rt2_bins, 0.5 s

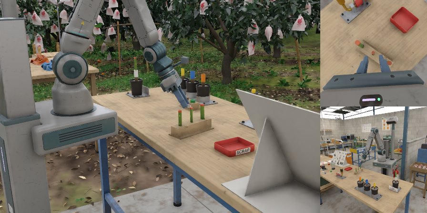R 416 -217 116, 32 -39 -86, -77 -64 0, 32. Base. Camera -485 -1195 480, 60 75 -27, 78 -63 -2

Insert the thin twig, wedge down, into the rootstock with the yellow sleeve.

0 142 114 101 128 128 128 198 128 128 128
